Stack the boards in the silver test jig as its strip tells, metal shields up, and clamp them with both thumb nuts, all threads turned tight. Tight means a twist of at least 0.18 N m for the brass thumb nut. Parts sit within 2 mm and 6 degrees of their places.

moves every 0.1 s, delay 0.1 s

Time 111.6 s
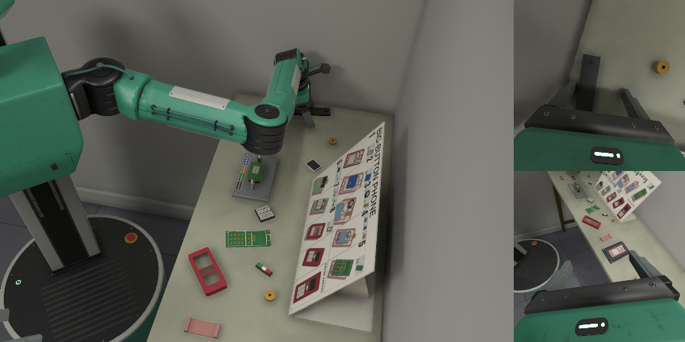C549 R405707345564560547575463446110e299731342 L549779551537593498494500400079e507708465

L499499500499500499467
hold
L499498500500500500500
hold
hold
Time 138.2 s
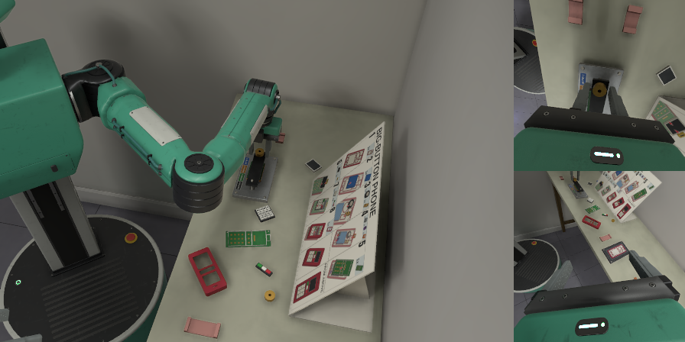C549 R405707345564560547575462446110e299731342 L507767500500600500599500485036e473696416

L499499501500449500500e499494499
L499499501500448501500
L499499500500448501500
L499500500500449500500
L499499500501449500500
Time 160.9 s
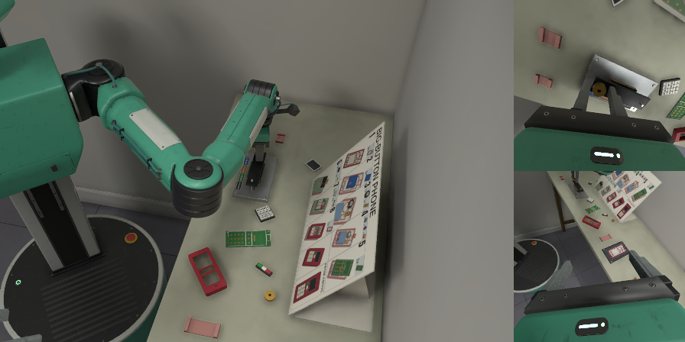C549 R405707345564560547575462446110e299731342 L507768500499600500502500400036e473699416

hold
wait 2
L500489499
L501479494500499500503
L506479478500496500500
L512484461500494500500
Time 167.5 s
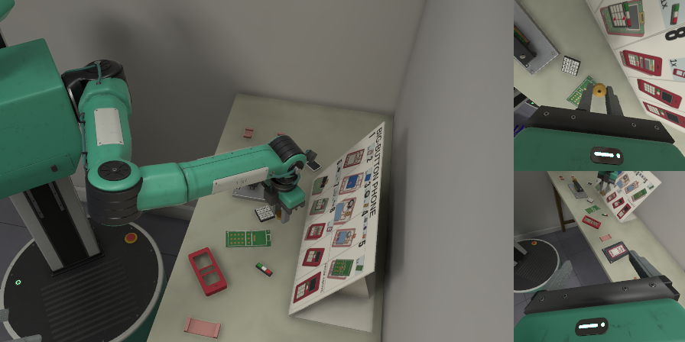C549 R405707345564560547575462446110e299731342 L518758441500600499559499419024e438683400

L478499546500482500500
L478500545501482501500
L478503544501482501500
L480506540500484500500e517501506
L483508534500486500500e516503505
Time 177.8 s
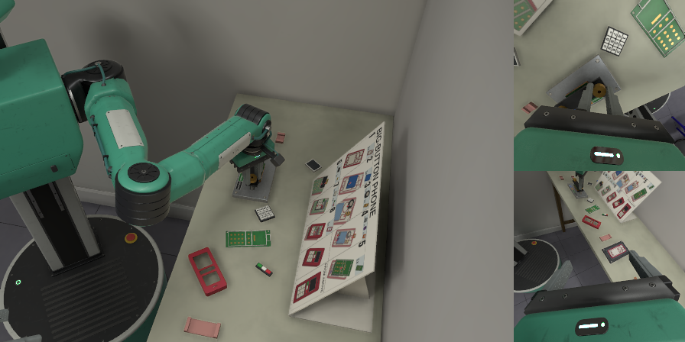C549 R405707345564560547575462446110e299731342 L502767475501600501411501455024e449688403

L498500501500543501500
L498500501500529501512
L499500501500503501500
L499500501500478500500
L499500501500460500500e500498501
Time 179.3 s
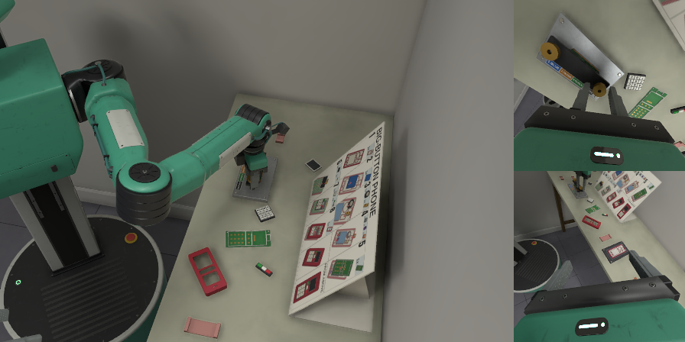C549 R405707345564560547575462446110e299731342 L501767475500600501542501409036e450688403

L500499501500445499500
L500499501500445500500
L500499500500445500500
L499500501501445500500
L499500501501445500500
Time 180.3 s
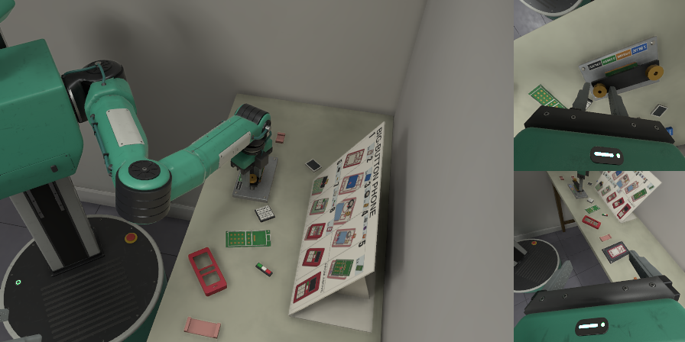C549 R405707345564560547575462446110e299731342 L501767475500600500560500580036e450687403

L500500501500447500500
L499500501500457500500
L499499501500469500500
L500499501500483499500
hold
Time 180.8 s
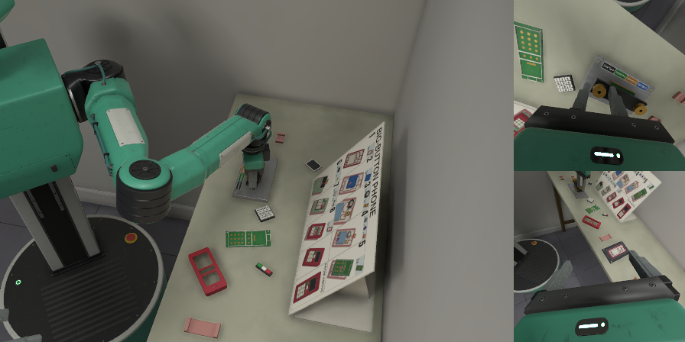C549 R405707345564560547575462446110e299731342 L501767475500600500487500599036e450687403

L499500501500499500500
hold
hold
L500499500500514500480
L500499500500529500500e499498500
L500499501500542500500
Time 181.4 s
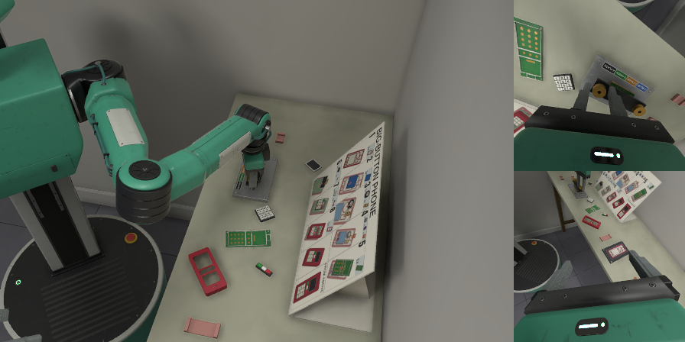C549 R405707345564560547575462446110e299731342 L501767475500600501492499600025e450687403

L500499500500550500500
L499499500500554500500
L499499500499555501500e499500499
L499499500499555501500
L499499500499555500500
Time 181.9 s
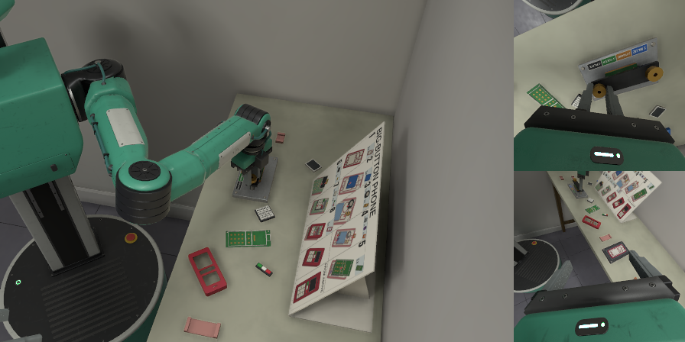C549 R405707345564560547575463446110e299731342 L501767476500600501574499568024e450687403

L499499500499555500500e499500500
L499499500500555501500
L499499500500555501500
L499499500499555501500
L498499500499555501500e499497500
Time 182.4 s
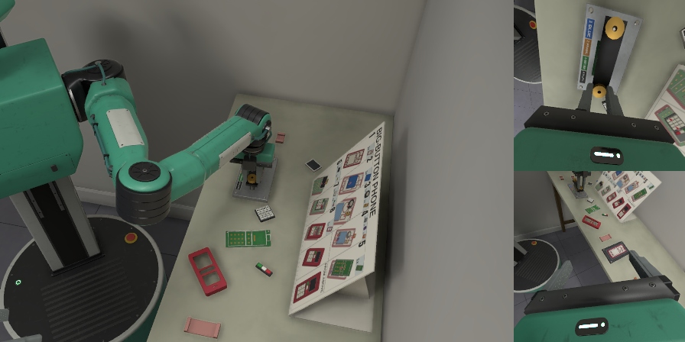C549 R405707345564560547575462446110e299731342 L502767476500600501596500472024e450688403

L498499500499555501500
L498499500499555501500
L498499500500554501500
L498499500500555500500
L498499500500555500500
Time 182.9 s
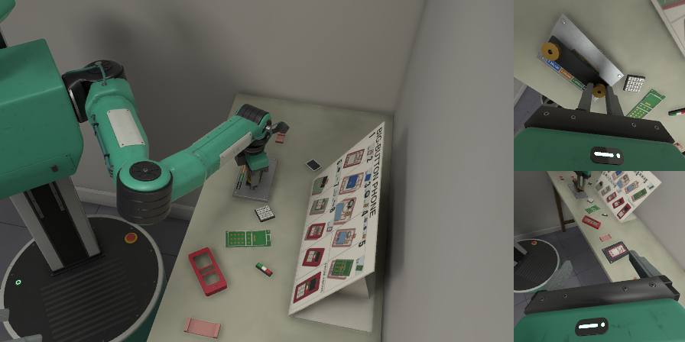C549 R405707345564560547575462446110e299731342 L502767476500600501525501403024e450688403

L498499500500555501500
L498499501500555501500e500499500
L498499501499555501500
L498499501499554501500
L498499501500555501500
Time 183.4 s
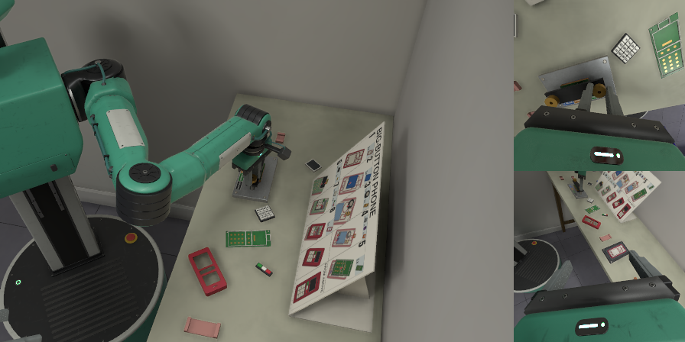C549 R405707345564560547575462446110e299731342 L502767475500600501430501429024e450688403

L498499501500553500500
L498499501500543500500e498500500
L499499501500529501512
L499499501500503501500
L499499501500478500500
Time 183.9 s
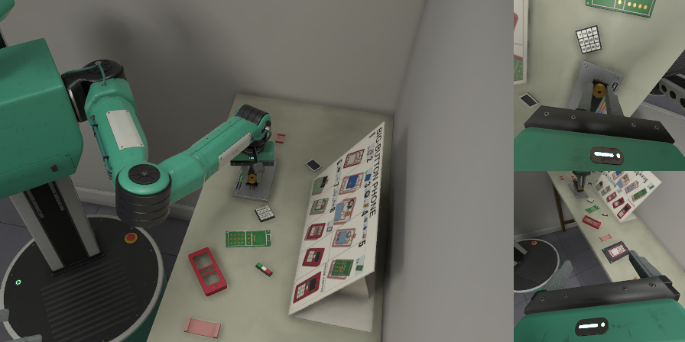C549 R405707345564560547575462446110e299731342 L502767475500600501400500504030e449689403

L499500501500460500500
L499500501500451500500
L500499501500447499500
L500499501500446499500e498497499
L499499500500446500500
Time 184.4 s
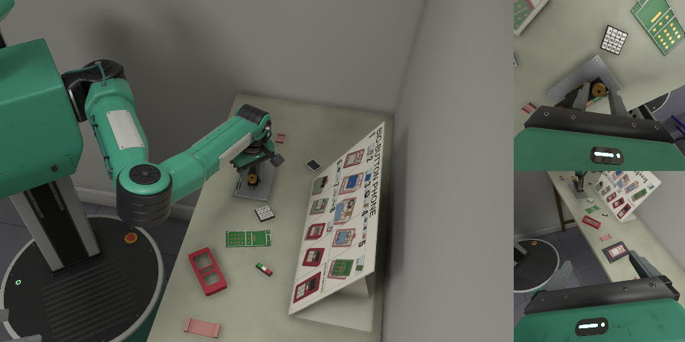C549 R405707345564560547575462446110e299731342 L501767476500600501422500438036e450689403

L499499500500445500500
L500499501500445500500
L500499501500446500500
L500499501501446500500e498498499
L499499501501446500500
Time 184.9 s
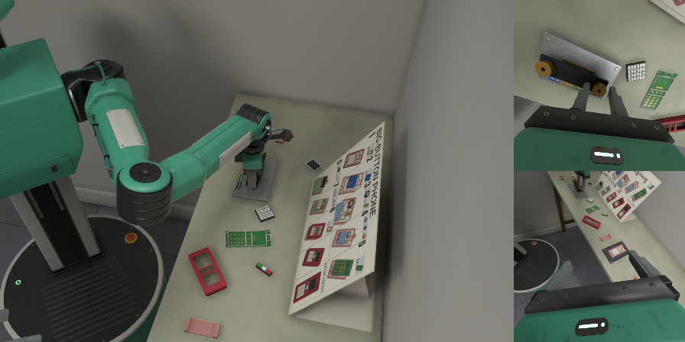C549 R405707345564560547575462446110e299731342 L501767475500600500512500401036e450688403

L499499501500446499500
L499500501500446499500
L500500501500446500500
L500499501500446500500
L500499501500445500500e499496500
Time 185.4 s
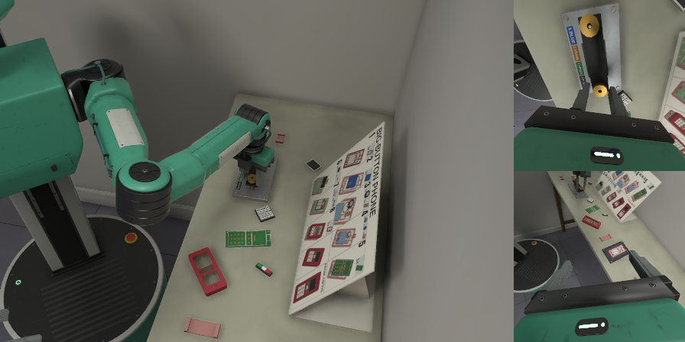C549 R405707345564560547575462446110e299731342 L501767475500600500590500457036e450688403

L499499500500445500500
L499499501501445500500
L500499501501446500500
L500499501500446500500
L499499501500446500500
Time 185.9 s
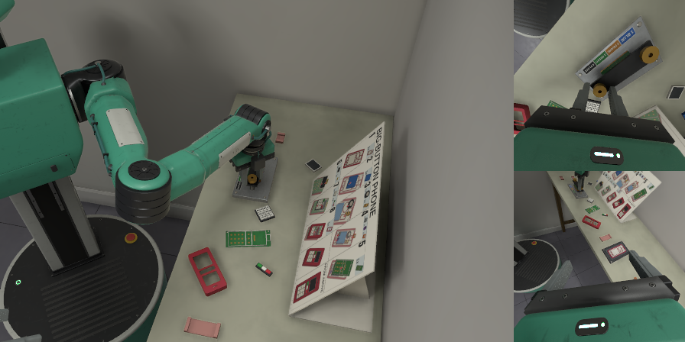C549 R405707345564560547575462446110e299731342 L501767475500600501583499555036e450687403

L499500501500446500500e499498499
L500500500500448499500
L500499501500457499500
L499499501500469500500
L499499501500483500500
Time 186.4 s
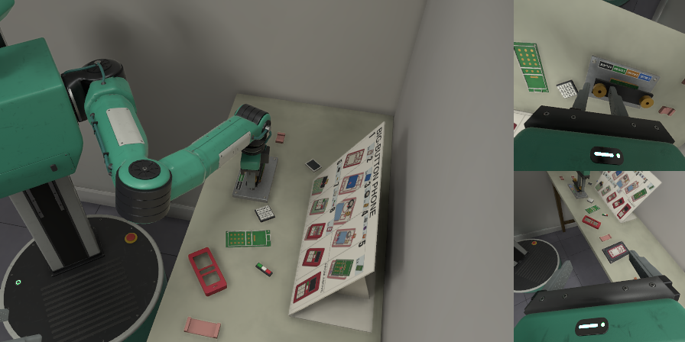C549 R405707345564560547575462446110e299731342 L501767475500600501504499600036e450687403

L500499501500494500500
hold
hold
L499500500500514500480
L499500500500529500500
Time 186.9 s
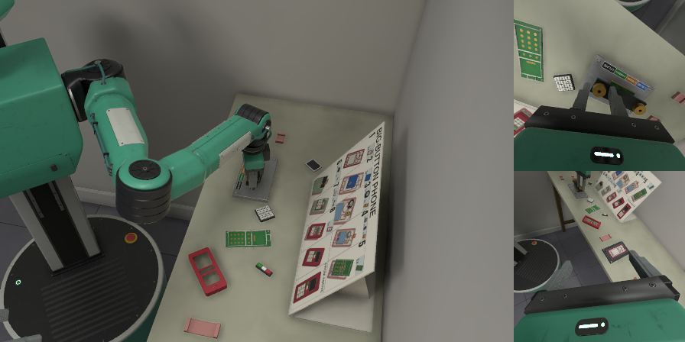C549 R405707345564560547575462446110e299731342 L501767475500600501489499599036e450687403

L499499500499542500500e499499500
L499499500499550501500
L499499500499554501500
L499499500499555500500
L499499500499556500500e499499500
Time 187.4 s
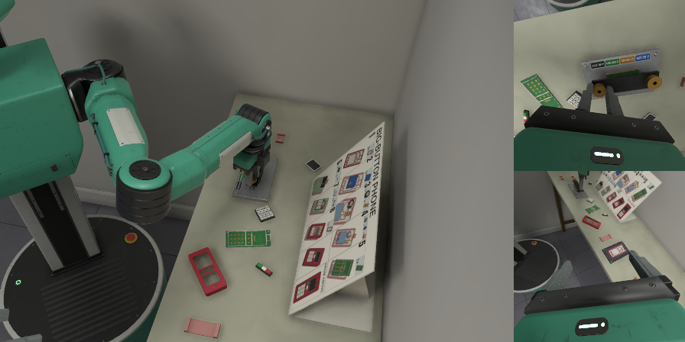C549 R405707345564560547575462446110e299731342 L501767476500600501562500579024e450687403

L499499500500555500500
L499499500500555500500
L499500500499555501500
L499500500499555501500e500498500
L499500500499555501500
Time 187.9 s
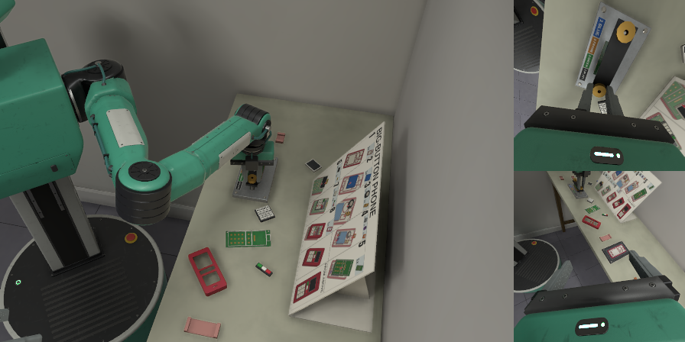C549 R405707345564560547575462446110e299731342 L502767476500600501599500488024e450688403

L498500500499555500500
L498500500500555500500
L498500500500555501500
L498500500500555501500
L498500500500555501500e499500500
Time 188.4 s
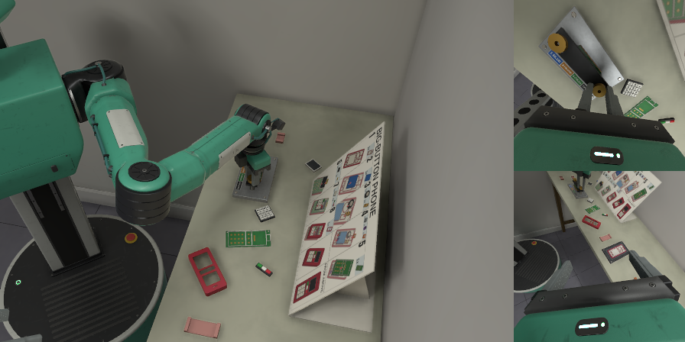C549 R405707345564560547575462446110e299731342 L502767476501600501540500409024e450688403

L498500500500555501500
L498500500499555501500
L498500501499555501500
L498500501500555501500
L498500501500555501500e499501500
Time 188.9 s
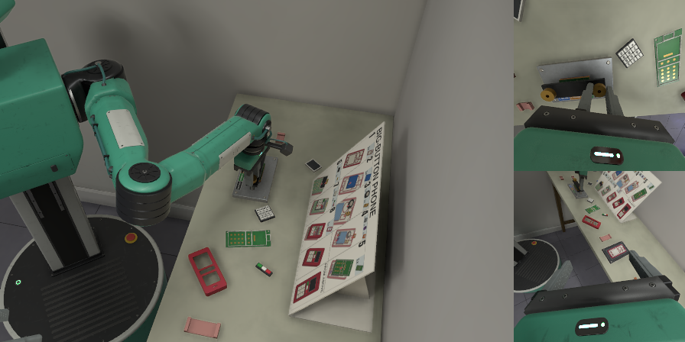C549 R405707345564560547575462446110e299731342 L502767475500600501442501418024e450688403

L498500501499555501500
L498500501499552501500
L499500501500543501500
L499500501500529501512
L499500501500504500500
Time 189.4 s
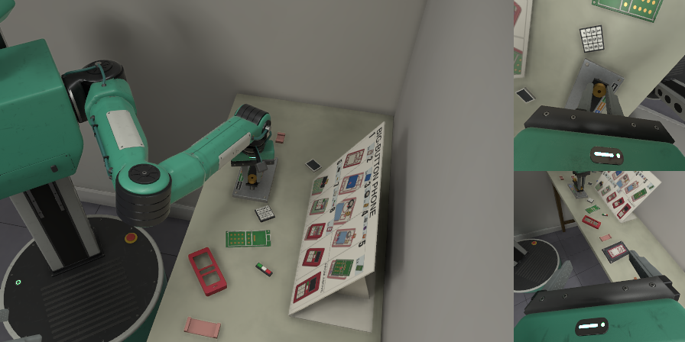C549 R405707345564560547575462446110e299731342 L502767475500600501400500499024e449689403

L499500501500480500500
L499499501500462500500
L499499501500451500500e500497500
L499499501500447500500
L500499500500447500500
